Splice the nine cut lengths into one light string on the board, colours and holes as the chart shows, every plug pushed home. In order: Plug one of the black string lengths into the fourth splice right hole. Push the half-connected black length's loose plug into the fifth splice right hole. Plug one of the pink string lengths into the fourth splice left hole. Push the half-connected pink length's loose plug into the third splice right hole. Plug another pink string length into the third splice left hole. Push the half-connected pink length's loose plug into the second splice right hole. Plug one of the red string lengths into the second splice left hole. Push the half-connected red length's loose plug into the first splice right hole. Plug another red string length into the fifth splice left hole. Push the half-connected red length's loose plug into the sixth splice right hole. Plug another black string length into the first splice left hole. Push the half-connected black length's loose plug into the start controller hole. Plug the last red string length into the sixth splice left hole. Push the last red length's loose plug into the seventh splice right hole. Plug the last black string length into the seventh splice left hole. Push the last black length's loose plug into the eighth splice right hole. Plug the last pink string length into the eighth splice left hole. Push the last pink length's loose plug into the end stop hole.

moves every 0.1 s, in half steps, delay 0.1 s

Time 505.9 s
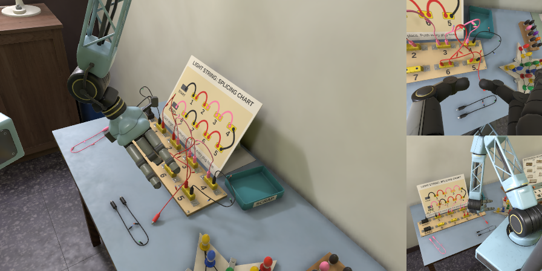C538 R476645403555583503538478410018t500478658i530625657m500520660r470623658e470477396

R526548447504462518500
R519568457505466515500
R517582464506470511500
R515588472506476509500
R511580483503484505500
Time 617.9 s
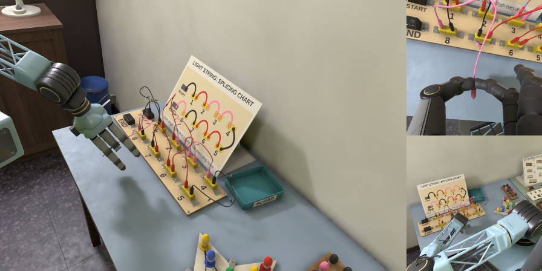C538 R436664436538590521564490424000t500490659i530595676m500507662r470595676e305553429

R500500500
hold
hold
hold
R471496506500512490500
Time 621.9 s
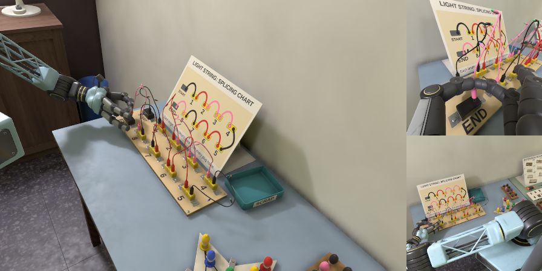C538 R439666497598521495494500400000t500490659i530595676m500507662r470595677e325563442

hold
R502500500
R502504500
R504508501
R504508501
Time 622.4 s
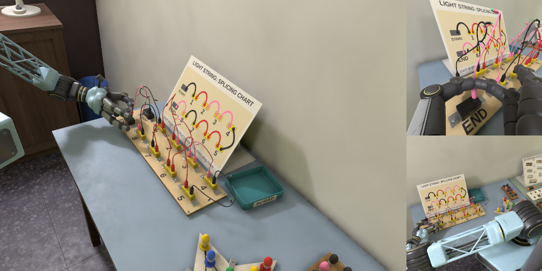C538 R440667497598521495494500400000t500490659i530595676m500507662r470595677e325564442

R506508499
R503508497
R503506497
R502506500
R498506498
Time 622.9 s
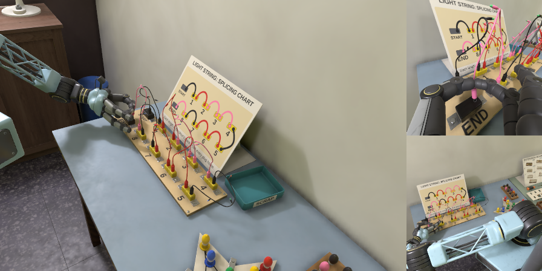C538 R441668497598521495494500400000t500490659i530595676m500507662r470595677e326565443

R493506497
R489504496
R487506495
R485506495
R485508497
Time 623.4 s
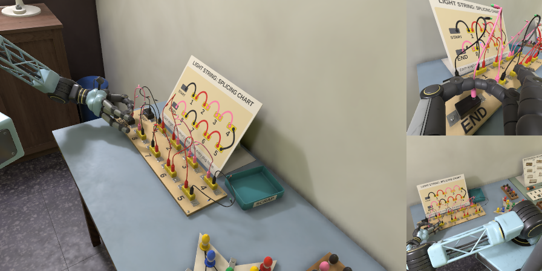C538 R439668496598521495494501400000t500490659i530595676m500507662r470595677e326565442

R487512499
R493518497
R498518498
R498520498500500502500
R498500500
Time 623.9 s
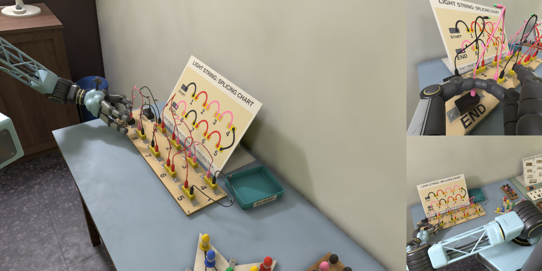C538 R438669496598520495494501400000t500490659i530595676m500507662r470595677e325566442

hold
hold
hold
hold
hold
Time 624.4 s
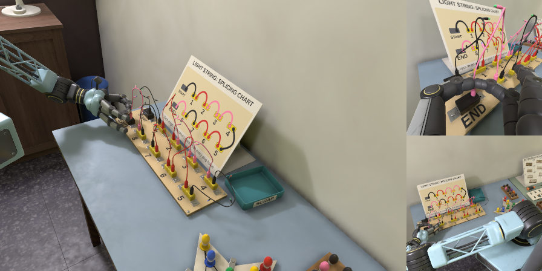C538 R438668496598521495494501400000t500490659i530595676m500507662r470595677e325564442

R498506498
R498510498
R498514498
R498516498
R498518498
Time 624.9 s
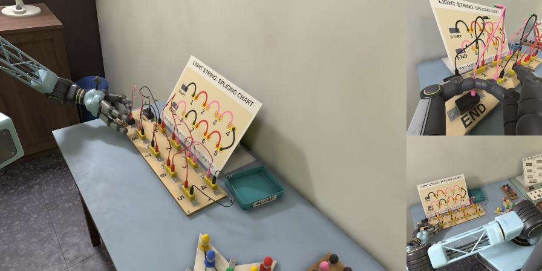C538 R438669496598521495494501400000t500490659i530595676m500507662r470595677e325565442

R500502502500500500500
R500498500
hold
hold
hold
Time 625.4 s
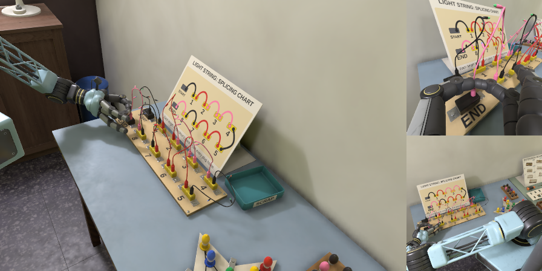C538 R437668496598521495494501400000t500490659i530595676m500507662r470595677e325565442

R500502500
hold
R500500498t500515488i500504498m500475480r500504498
R500500498498500502500t500504494i500515492m500490490r500516491
Rt500492498i500522487m500507497r500517491
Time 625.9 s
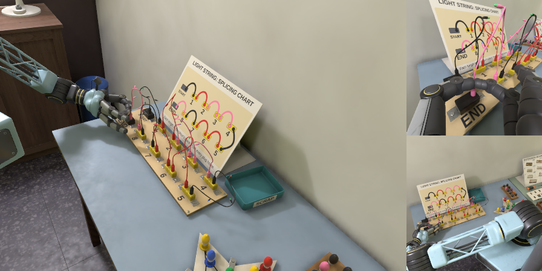C538 R437669496598521495494501400000t500490659i530596675m500507662r470596676e325565442

R500502500500500500500t500489500m500512499r500525483
Rt500488501i500516489m500514500r500516489
Rt500492501i500511491m500509501r500512490
Rt500497500m500503500
Rr500503497
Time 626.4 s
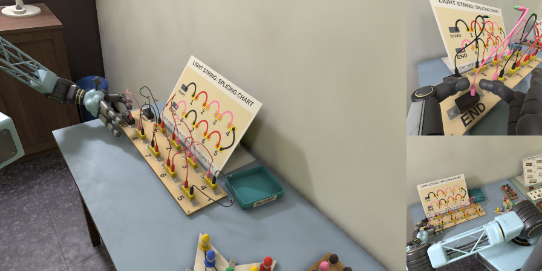C538 R437669496598521494494501400018t500478658i530622659m500520660r470622659e325565442

hold
hold
R498496500r500504496
R494494499r500504496
R488488501
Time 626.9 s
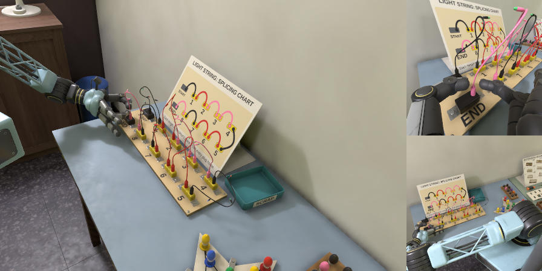C538 R437668496598521494494501400018t500478658i530624657m500520660r470622659e325565442

R480484500
R476472501
R474460502
R476448501
R476438501
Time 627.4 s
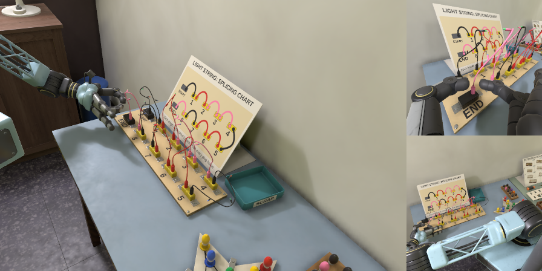C538 R431661496598521495494501400018t500478658i530624657m500520660r470622659e321558440

R482450500
hold
R502498500
hold
hold
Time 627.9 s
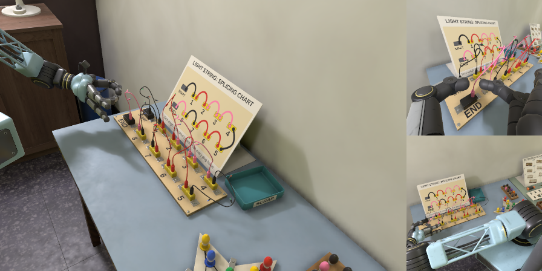C538 R428653497598521495494501400018t500478658i530625657m500520660r470622659e318550439

R502484502500500508500e493476495
R505460505498498521500e495426495
R507444503498496529500e511388502
R509442502499496533500e528370504
R510442506499496533500
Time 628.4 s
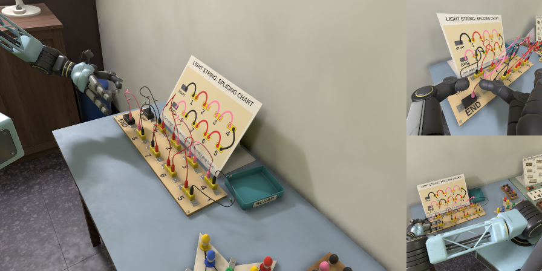C538 R429645497593536496496499400018t500478658i530625657m500520660r470622659e318537439

R510442506499496533500
R509442504499496533500
R511442504499498533500
R511444504499496533500
R511444504499496533500
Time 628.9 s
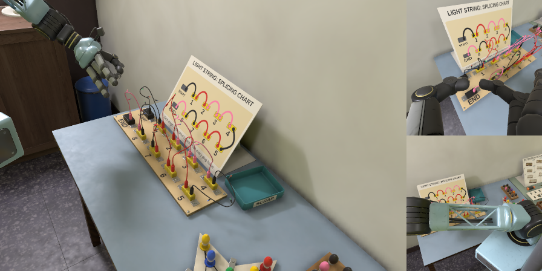C538 R431630499578562499501498400018t500478658i530625657m500520660r470622659e333501438

R511442504499496533500e600390479
R511442506499496533500
R511444506499494533500
R513444505501494533500
R511458504501496524500
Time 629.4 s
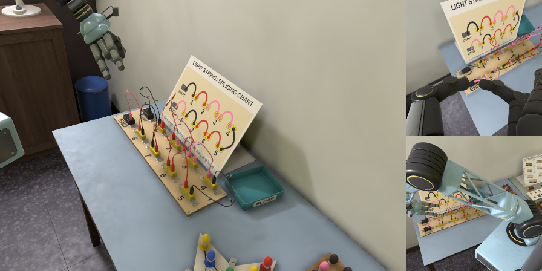C538 R433615501557582503507499400018t500478658i530625657m500520660r470622659e360472431

R504482501
hold
R498502500
hold
hold
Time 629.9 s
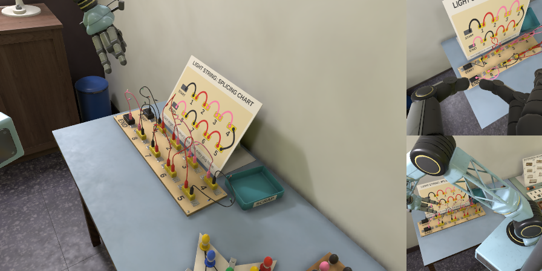C538 R433611501550586504508500400018t500478658i530625657m500520660r470622659e371464427

hold
hold
hold
hold
hold
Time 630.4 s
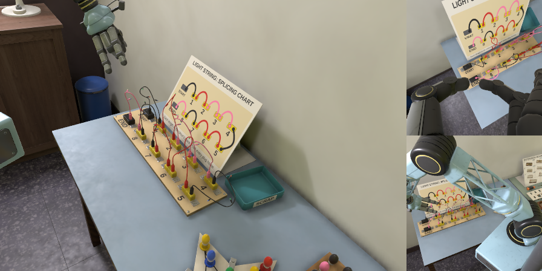C538 R434611501550586504508500400018t500478658i530625657m500520660r470622659e371464427

hold
hold
hold
hold
hold
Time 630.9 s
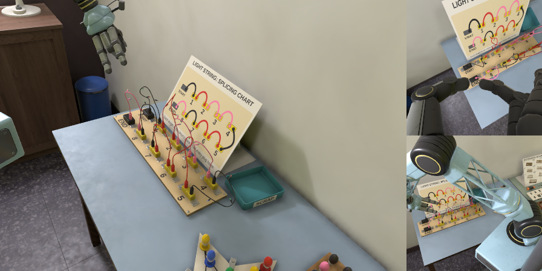C538 R433611501550586504508500400018t500478658i530625657m500520660r470622659e371464427

hold
hold
hold
hold
hold
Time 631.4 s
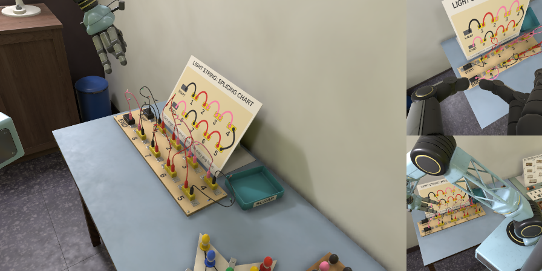C538 R433611501550586504508500400018t500478658i530625657m500520660r470622659e371464427

done
